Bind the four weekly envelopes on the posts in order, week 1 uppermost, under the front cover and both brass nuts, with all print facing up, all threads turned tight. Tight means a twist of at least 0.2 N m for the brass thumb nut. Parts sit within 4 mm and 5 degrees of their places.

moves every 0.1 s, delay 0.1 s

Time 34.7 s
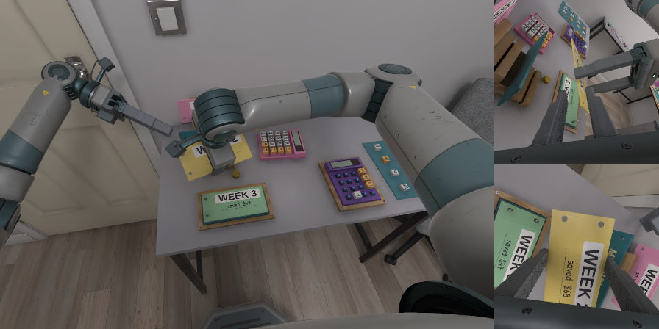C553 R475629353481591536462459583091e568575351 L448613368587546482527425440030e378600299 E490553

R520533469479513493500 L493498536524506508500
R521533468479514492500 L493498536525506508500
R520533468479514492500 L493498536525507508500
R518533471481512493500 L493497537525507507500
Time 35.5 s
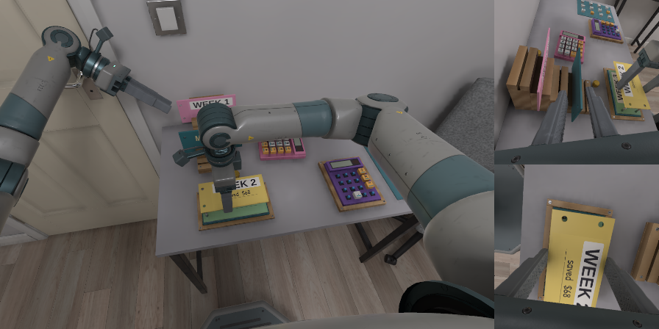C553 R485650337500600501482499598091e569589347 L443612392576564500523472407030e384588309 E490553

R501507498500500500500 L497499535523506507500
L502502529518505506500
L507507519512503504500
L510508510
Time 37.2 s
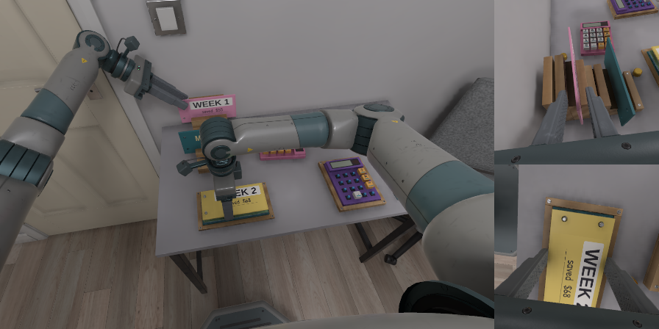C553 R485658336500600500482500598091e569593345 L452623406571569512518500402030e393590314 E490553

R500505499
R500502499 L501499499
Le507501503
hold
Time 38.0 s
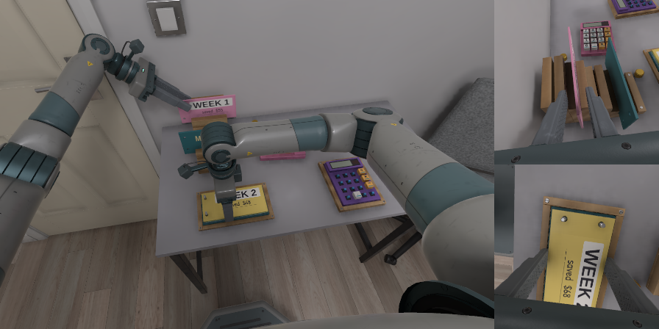C553 R485660336500600500482500598091e569594345 L453624406571569513518500402030e394591314 E490553

hold
hold
hold
R500497499 L501495498
R500495499 L501489498
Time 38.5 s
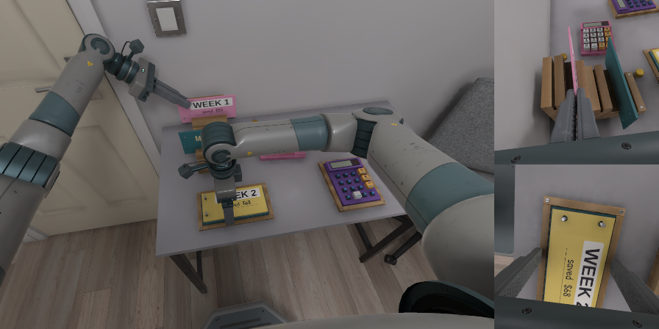C553 R485660336500600500482500598112e569594345 L453624406571569512518500402004e394591314 E490553

R500489499 L501477497
R500482499 L501462495498499499500
R500473500 L502458487494498497500
R500464500501499500500 L504467475487496495500
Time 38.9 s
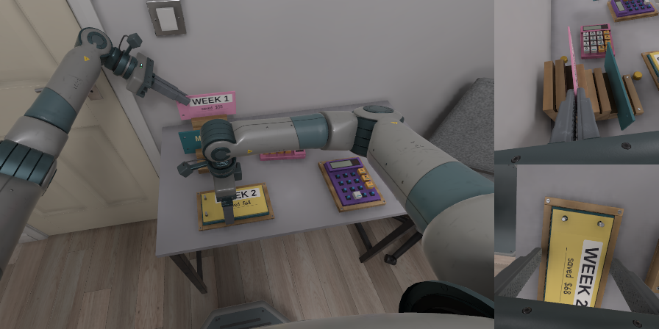C553 R485657336500600500482500598112e569592346 L453617406571569512518499402004e392588315 E490553

R498457504504497501500 L506482464481494493500
R495453508509494503500 L507493459478493491500
R491452515514492505500 L507499457476493491500
R488453519517489506500 L507501456476493491500
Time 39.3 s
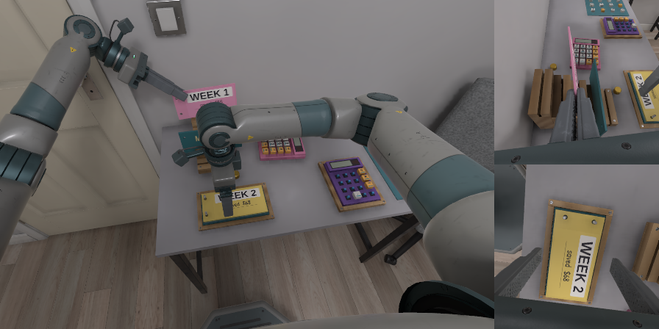C553 R484644338498600505479494598112e568583349 L455611395576565504524478405004e388591311 E490553

R487454521519488507500 L507503456476493491500
R486455522521487507500 L507504457476492491500
R486455522521486508500 L507506457476492491500
R486455522521486508500 L507508457476492491500
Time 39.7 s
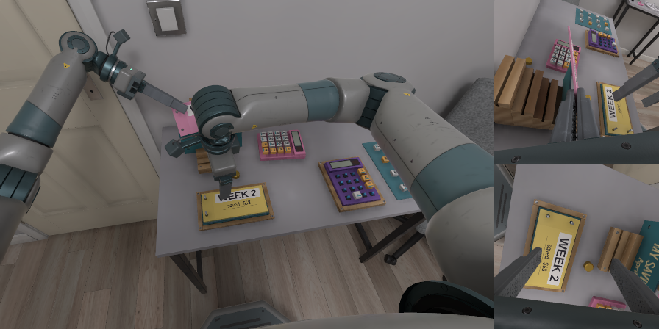C553 R479629345488596525467472590112e568574352 L457612382582557495528452417004e384598304 E490553

R485461522520487507500 L508509457476493491500
R485472523518489506500 L507510458477493491500e493529473
R486488521513492505500 L507510460477493491500
R489502518 L506510462479493492500
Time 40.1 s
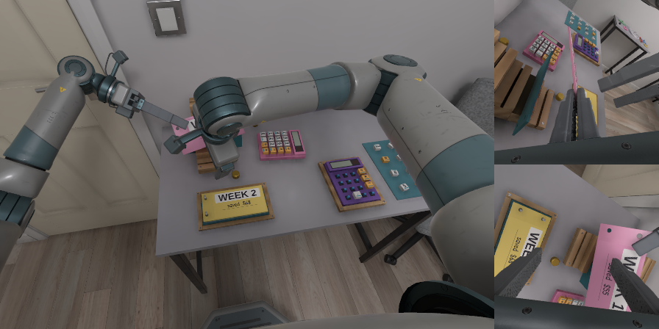C553 R475618352478588541459453578112e569569353 L459615370587548489529432433004e381604298 E490553

R492511513 L506509468482494493500
R495514510 L505506476487496495500
R497512506 L503504484491498497500
R498508504
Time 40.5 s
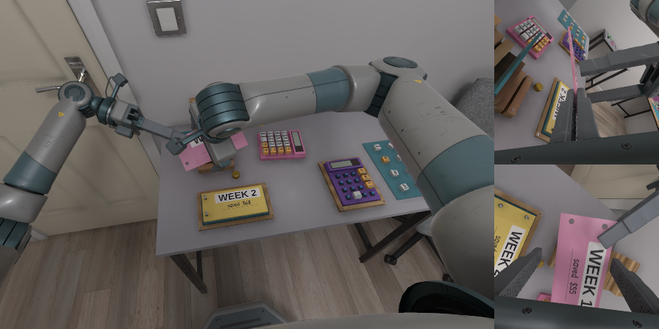C553 R472620357474585545457448574112e570571352 L461618360591538486527417451004e379612289 E490553

R499505502
hold
hold
hold
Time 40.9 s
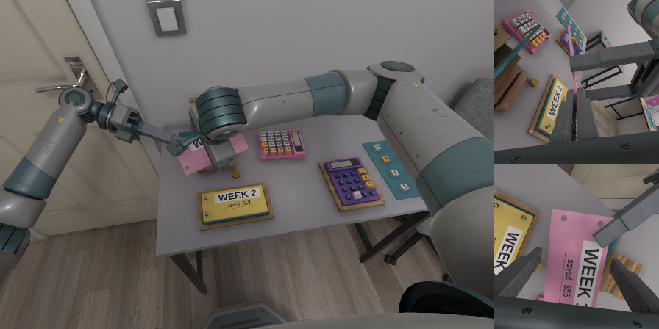C553 R471623358473585546457447574112e569572352 L461619358592537485527415455004e378613287 E490553

hold
R501499499500500500476
hold
hold
R501499499501500500495
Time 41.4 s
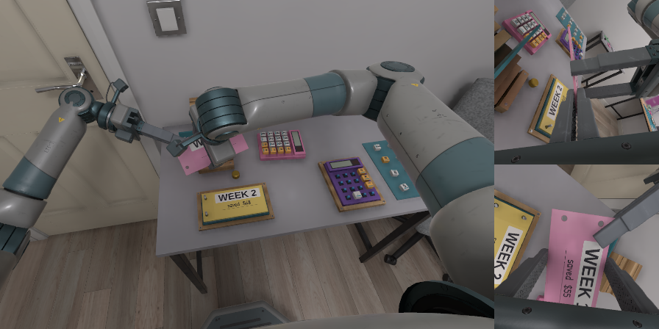C553 R471623358474585545457447574091e569572352 L461619358592537486527415454004e378613287 E490553

hold
hold
hold
L501499499500500500526
hold
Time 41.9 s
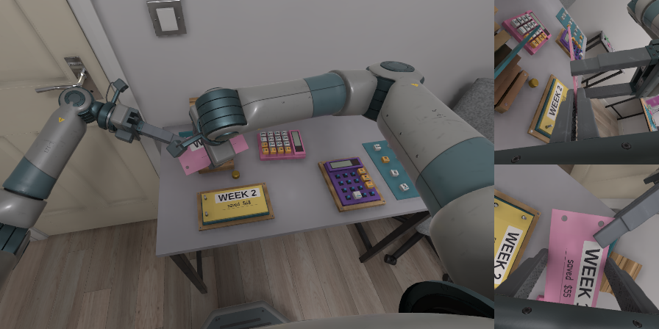C553 R471623358474585546457447573091e569572352 L461619358592537486527415454004e378613287 E490553

hold
hold
L500498499
L494496500
R501499499499500500500 L486493502
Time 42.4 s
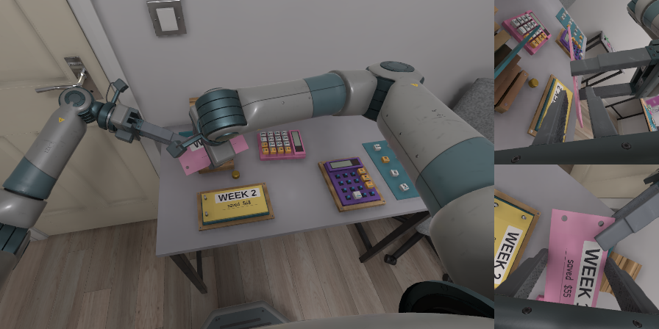C553 R471623358474585546457447573091e569572352 L461618358592537486527415454030e378613287 E490553

R503502496498501499500 L473489505503501501500
R505506493495503499500 L464487509506502503500
R509515486491506497500 L468492513512504505500
R513522480487509495500 L479498515517506507500
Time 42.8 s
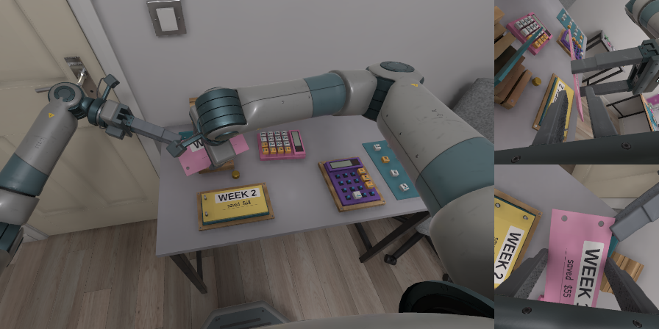C553 R472624358475586545458449575091e569573352 L454616360592538486527416452030e376610288 E490553

R517528475483511494500 L491504516521508509500
R520531472481512493500 L497506516523509510500
R521533469479513492500 L498507517523509510500
R521533468479514492500 L497508517523508510500
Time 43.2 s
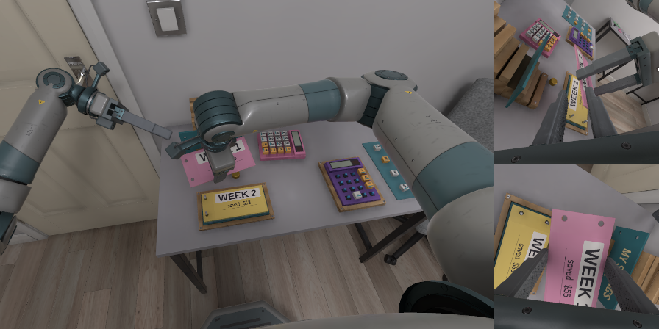C553 R476632351484593532464464586091e568577351 L448616365587548488529431434030e375605292 E490553

R520533468479514492500 L497508517523508510500
R519533469480513493500 L497507518523508510500
R516534475483510494500 L497506518523508510500
R512533482488508496500 L497506518523508510500
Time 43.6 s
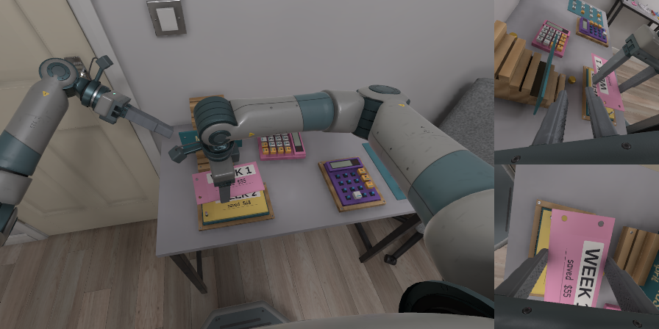C553 R483644340497600508477491597091e568586348 L447619371579561495528456415030e376602295 E490553

R507527490493504497500 L497507518523508510500
R503519494 L497506518523508510500
R501510498 L498507518523508510500
L501508517521508509500
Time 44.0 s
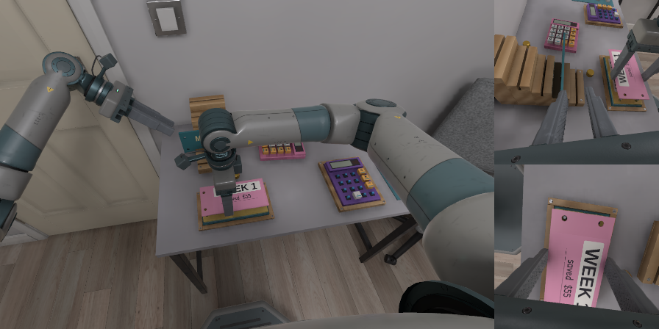C553 R485652337500600500482500598091e569590346 L446622377573568503524479405030e376601296 E490553

L506512513515506506500
R501500499 L511513509509503504500e510509503
L510511504
hold
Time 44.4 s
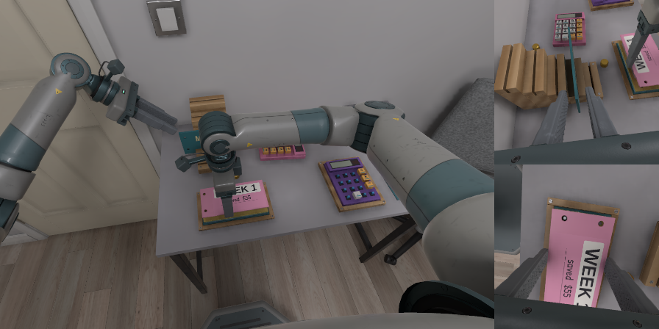C553 R485654337501600500482500598091e569591346 L447626382568573511517499402030e378602296 E490553

hold
hold
hold
R500500499 L505503500
R500502499 L509508501
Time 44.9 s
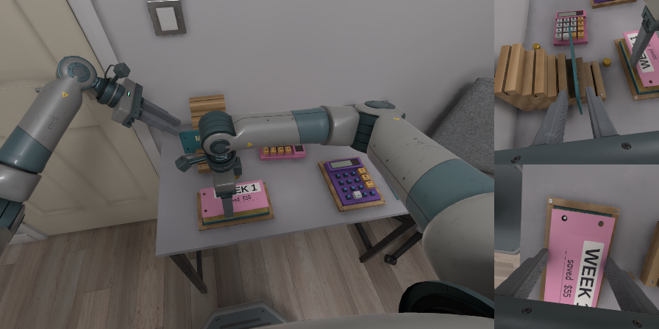C553 R485653337500600500482500598091e569591346 L448627382567573512518500402030e378603296 E490553

R500506499 L517516502
R501509499500501501500 L522522503
R501511499 L522522502
R501511499 L518517502
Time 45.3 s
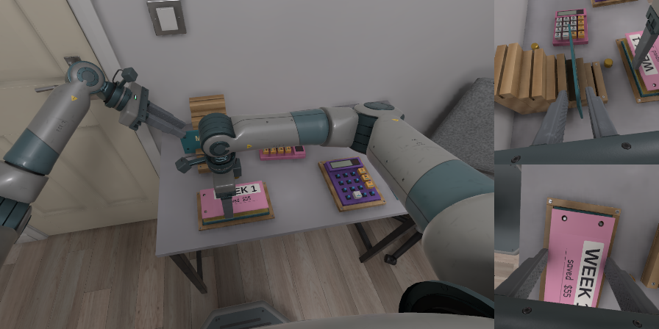C553 R485655336500600500482500598091e569592346 L453632383567573512518500402030e382606297 E490553

R501509499 L511510500
R501506499
hold
R500501499
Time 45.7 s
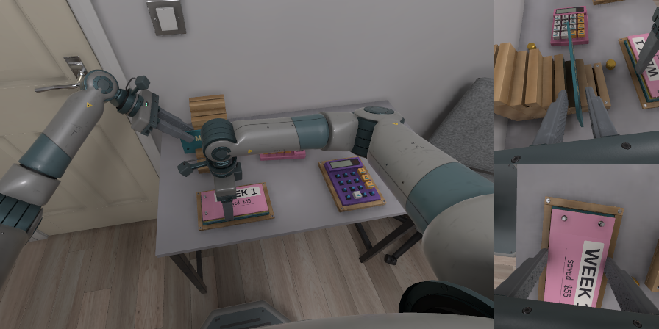C553 R485658336500600500483500599091e569594345 L457636383567573512518500402030e383607297 E490553

hold
hold
hold
R501499500500500500529 L501499499500500500470
hold
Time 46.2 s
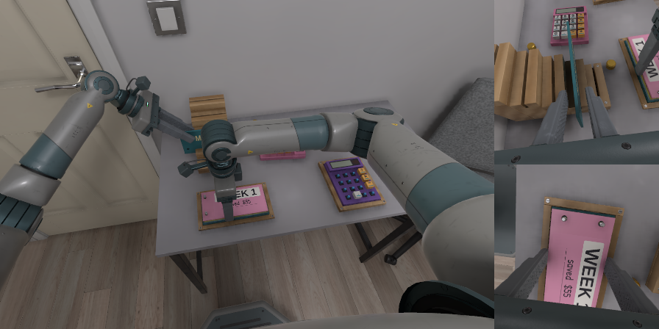C553 R485659336500600500483500599091e569594345 L457636383567573512518500402025e383607297 E490553

hold
hold
L501498499
R500497499 L501492499
R500493499 L501484499
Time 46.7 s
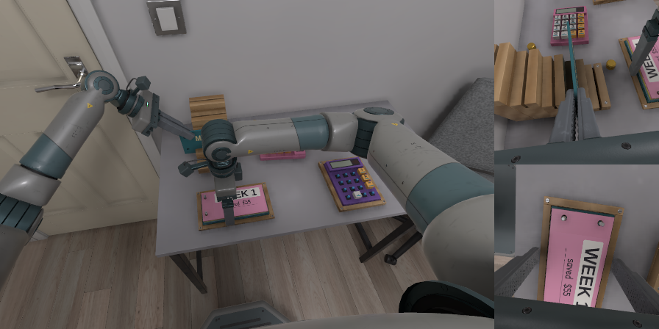C553 R485659337500600500483500599120e569594345 L457636383567573512518500402005e383607298 E490553

R500485499 L501468498499500499500
R501478499 L501456496497499498500
R500468499501499500500 L501460490490497496500
R500461501503498500500 L502472483484495494500
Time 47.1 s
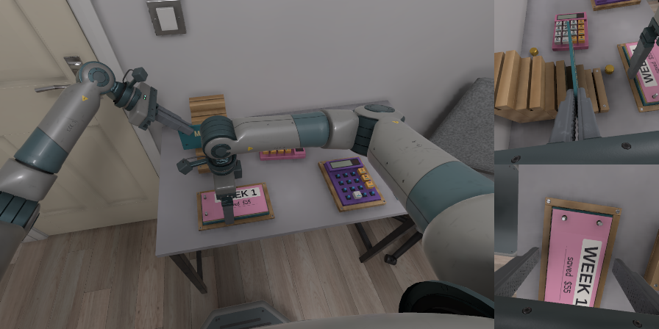C553 R485654336500600500483500599120e569591346 L457626383568573511518498402005e382602300 E490553

R496455506507496502500 L503485479479493492500
R493453512511493504500 L503492477477492491500
R489453517515490506500 L503495477477492491500
R488455520518488507500 L503496476477492491500
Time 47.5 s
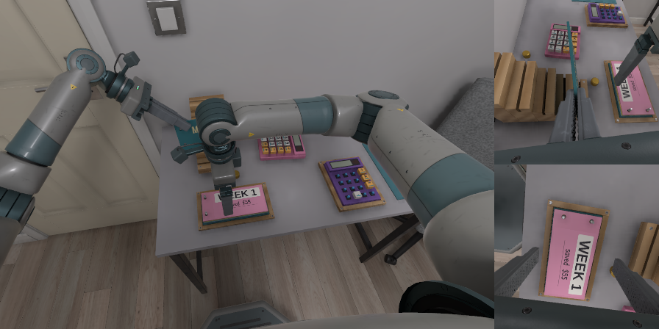C553 R484642338498600506479494598120e568585349 L457621378573569502524478405005e382602300 E490553

R487456522520487507500 L504495477477492491500
R486456522521486507500 L504495477476493491500e504510495
R485456522522486507500 L504495477476493492500
R485457522521487507500 L503495478476493492500
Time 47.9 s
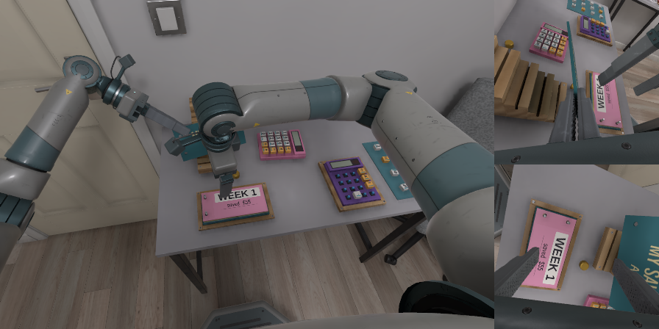C553 R479627346487595528466469589120e568573352 L458620370580559491528449419005e382605297 E490553

R485468522519488507500 L503495478477492492500
R485481523515490506500 L503495478477492491500
R488497520510493504500 L503495479478492491500
R491508516 L503495482480493492500
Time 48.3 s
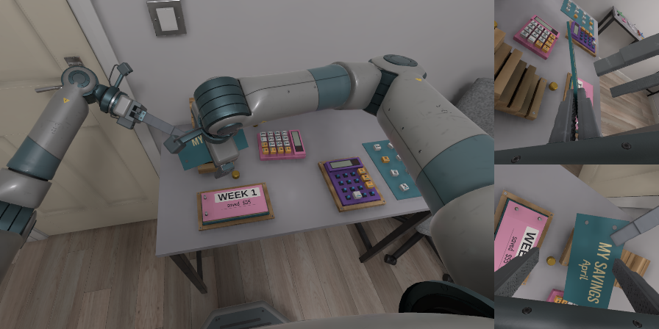C553 R474617353475587544458450576120e569569353 L459619363586548484529427438005e381609293 E490553

R494513511 L502496486484495494500
R495513508 L502496490489497496500
R497510505
R498507503
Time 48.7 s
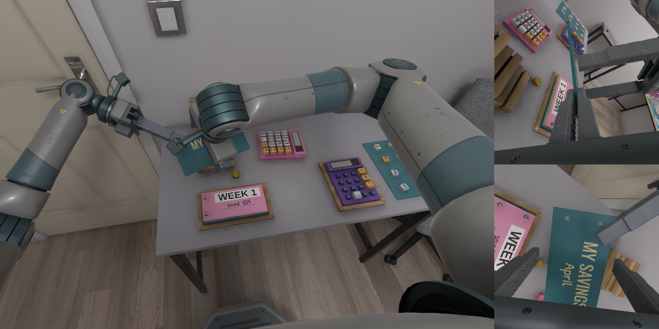C553 R472621357474585546457447573120e570571352 L460618359590540482527417452005e380611291 E490553

L501498498499500499500
hold
hold
R501499499 L501499499
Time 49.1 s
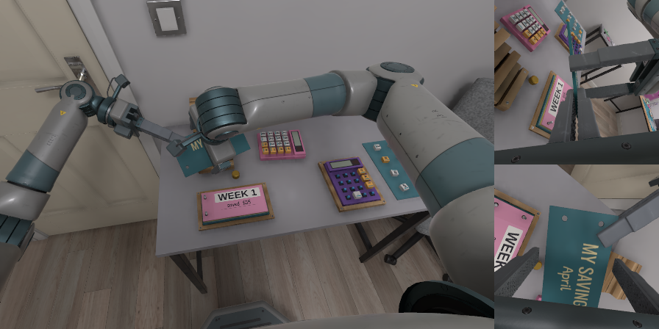C553 R471623358473585546457447573120e569573352 L460618358590538481526415454005e380612290 E490553

hold
hold
R501499499500500500476
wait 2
R501499499500500500495
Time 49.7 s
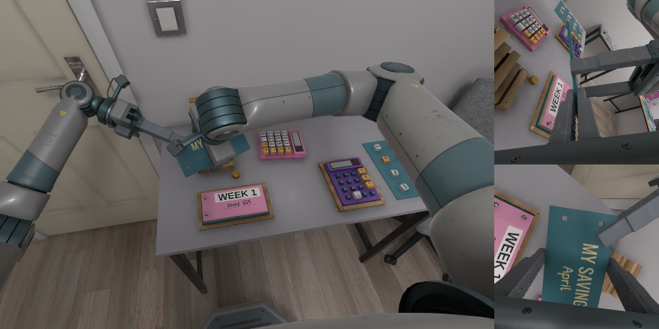C553 R471623358474585545457447573100e569573352 L460618359590538481526415454005e380612291 E490553

hold
hold
L501499499500500500525
hold
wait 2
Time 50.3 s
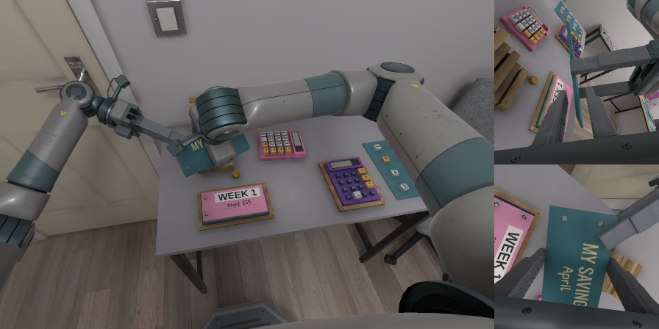C553 R471623358474585545457448573100e570573352 L460618359590538481526415454030e380612291 E490553

L498498499
L493496500
R502501498500501500500 L483491502501500501500
R503504495498502499500 L470486504
R507510489494505498500 L460484500505499503500
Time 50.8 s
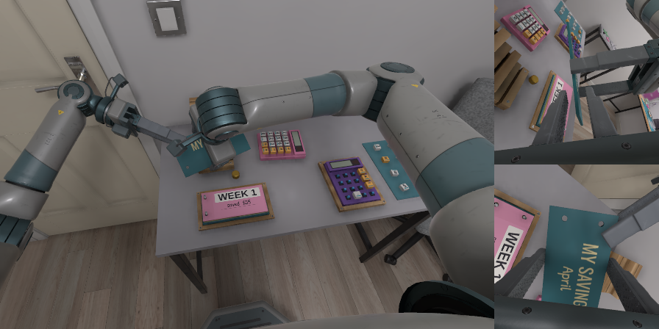C553 R471623358474585545457448574100e569573352 L457617359590538481526415454030e378610291 E490553

R511517483489507496500 L454486490511498507500
R515524477484510494500 L453489480516496511500
R518530472481512493500 L455491473520496513500e459490459
R520532469480513492500 L456493471521496514500
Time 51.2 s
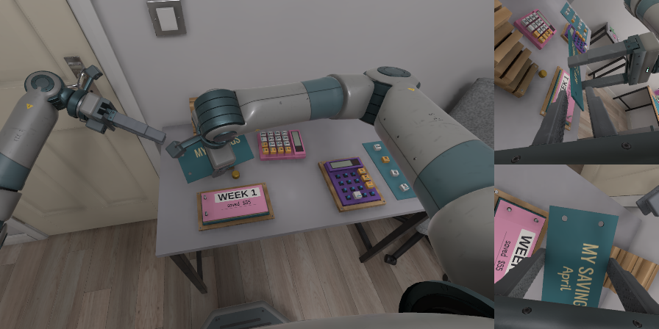C553 R475629353481591536462459583100e568577351 L442613356587547489534424445030e367605281 E490553

R520533469480513492500 L458493471521496514500
R521533469479514492500 L458493471521496515500
R520533469479514493500 L459492471521496515500
R518533472481512493500 L458492471521496515500
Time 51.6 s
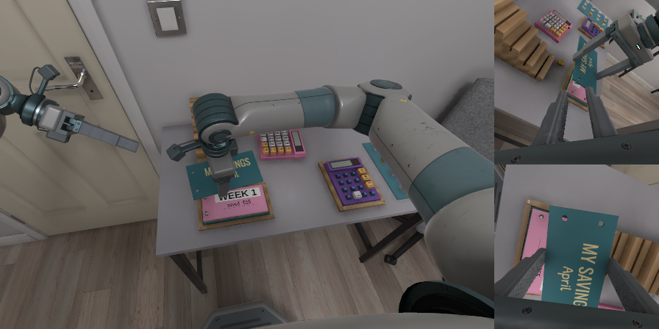C553 R480638345492598519471479593100e568582350 L430611349580560503546442433030e357602270 E490553

R514534478486509495500 L458492471521496514500
R510531485491506497500 L457491472521496514500
R506524492 L458491472521496514500
R503514497 L460491473520497514500e477470434
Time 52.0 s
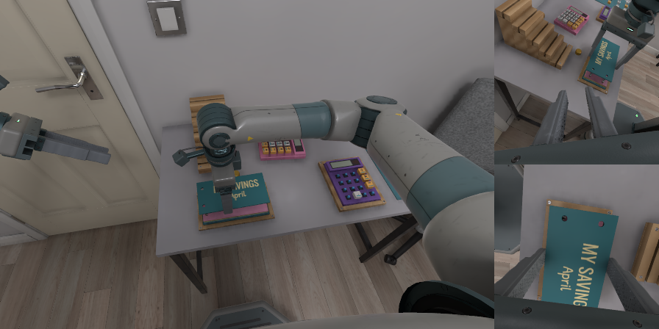C553 R485651337500600501482499598100e569591347 L414608339567570525559471425030e343593244 E490553

R501507498 L464491475519497513500
R501502499 L471492480515498511500
L479494485511498508500
R501499500 L488496491507499505500
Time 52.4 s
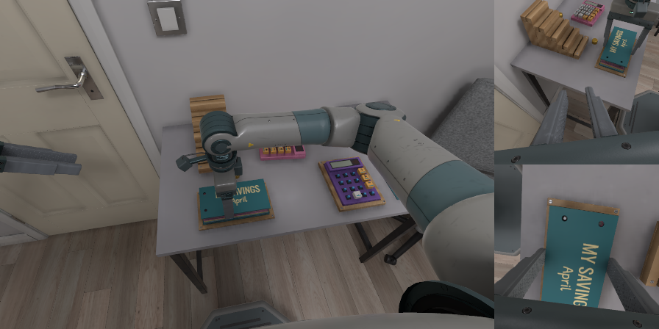C553 R485653337500600500483500598100e570592346 L403606331556571542564495423030e338582225 E490553

L494498495
hold
hold
hold
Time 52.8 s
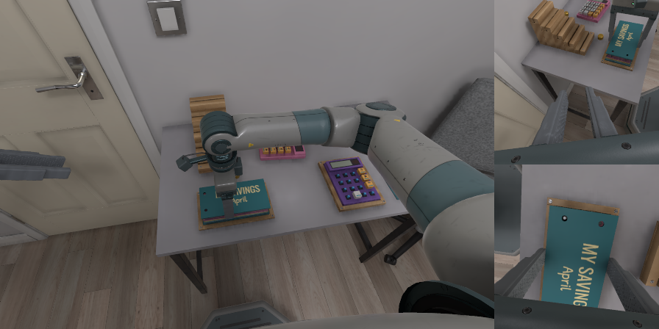C553 R485654337500600500483500598100e570592346 L400606330554571545564500424030e337580222 E490553

hold
R501500499
R501502499
R501505499
R501507499
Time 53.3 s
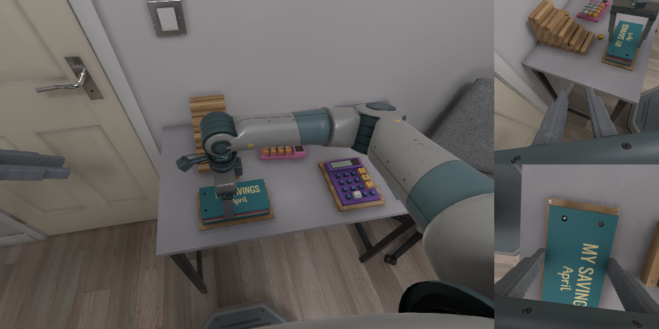C553 R485654337500600500482500598100e570592346 L400606330554571545564500424030e337580222 E490553

R501509499
R501510499
R501508499
R501506499
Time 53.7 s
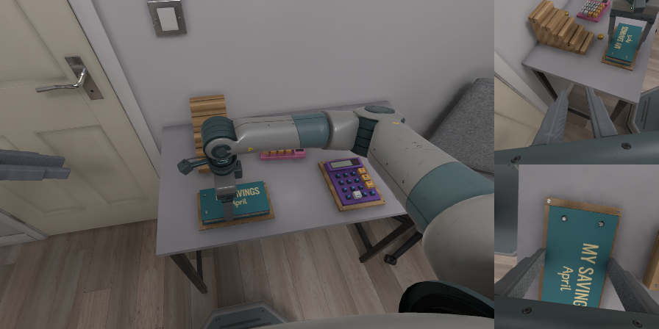C553 R485657337500600500482500598100e570594345 L400606330554571545564500424030e337580222 E490553

hold
hold
hold
R501499500500500500512
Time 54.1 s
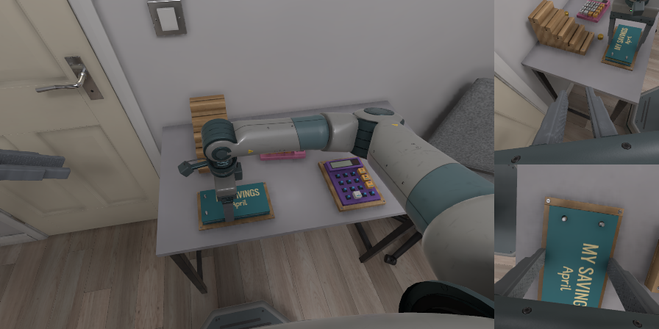C553 R485658337500600500482500598100e570594345 L400606330554571545564500424030e337580222 E490553

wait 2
R501499499
hold
R501498499
R501495499
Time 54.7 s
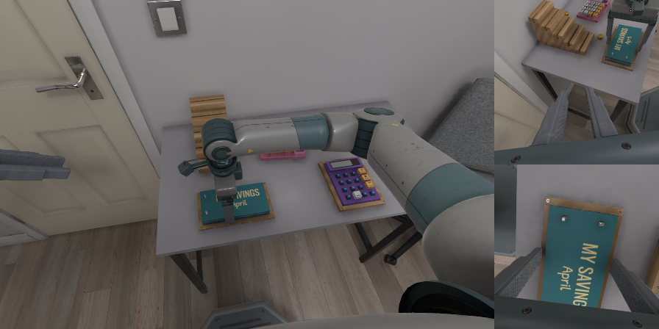C553 R485658337500600500482500598112e570594345 L400606330554571545564500424030e337580222 E490553

R501491499
R501486500
R502482503
R503479507500498500500
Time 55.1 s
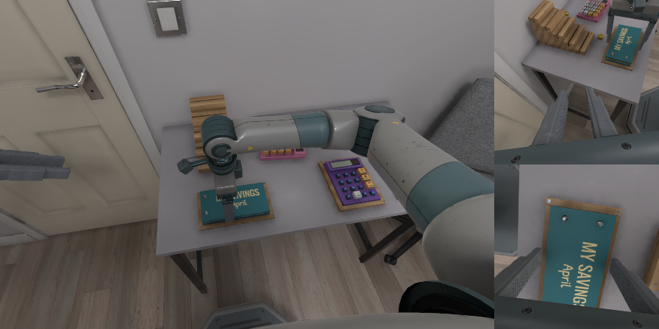C553 R485655337500600500482500598112e570592346 L400606330554571545564500424030e337580222 E490553

R504480516500488500500
R506484525500476500500e505472510
R507491532500460500500e506466511
R508498536500449500500
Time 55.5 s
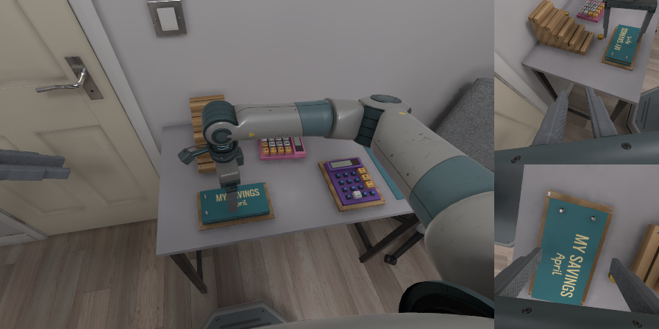C553 R486650343500600500468500595112e571588348 L400606330554571545564500424030e337580222 E490553

R508502536500441500500
R508504535500437500500
R507503533500435500500
R507503530500433501500
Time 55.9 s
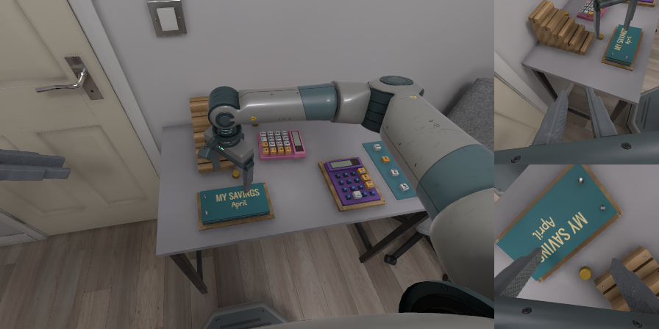C553 R489651355501600500413501549112e573577351 L400606330554571545564500424030e337580222 E490553

R506502526501432501500
R505502521501431501500
R504502518501431500500
R504501513500439500500
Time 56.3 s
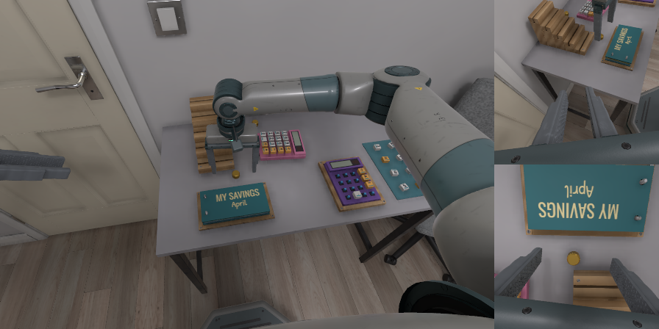C553 R490652363500600500403500476112e574573352 L400606330554571545564500424030e337580222 E490553

R503500509500450500500
R502500504500468500500
hold
hold
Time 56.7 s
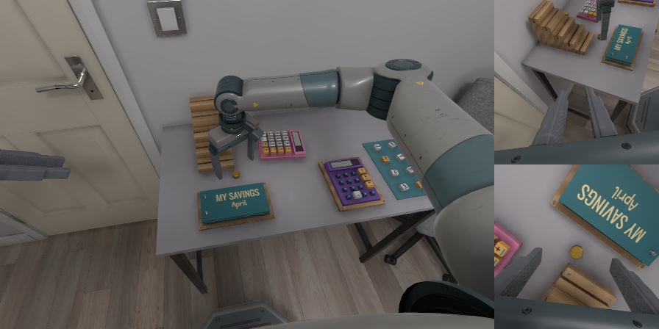C553 R491652365500600500422500438112e574571352 L400606330554571545564500424030e337580222 E490553

hold
hold
hold
R501499499500500500460
R501499499500500500460
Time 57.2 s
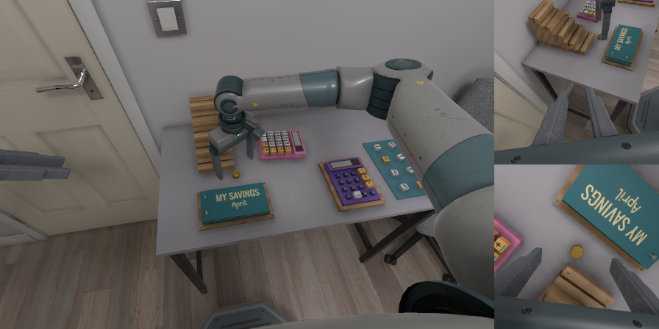C553 R490652366500600500424500435100e573571352 L400606330554571545564500424030e337580222 E490553

R501499499500500500460
R501499500500500500468
hold
hold
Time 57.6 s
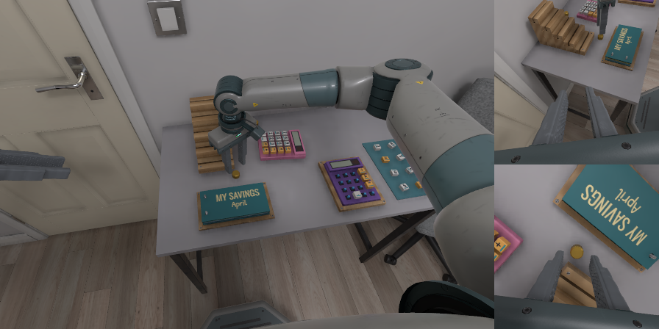C553 R490652366500600500424500435040e573571352 L400606330554571545564500424030e337580222 E490553

R501502499
R501507499
R501515498
R501525498
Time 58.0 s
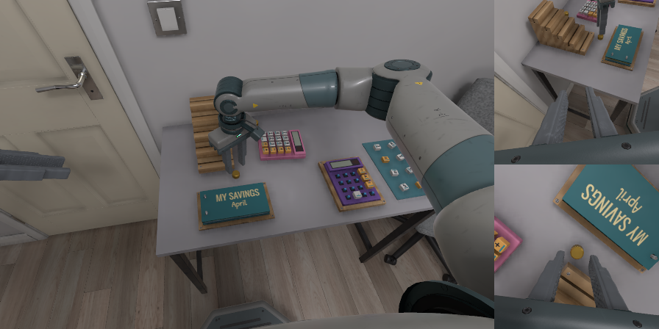C553 R490654366500600500424500435040e573572352 L400606330554571545564500424030e337580222 E490553

R501528498
R501526498
R501518499
hold
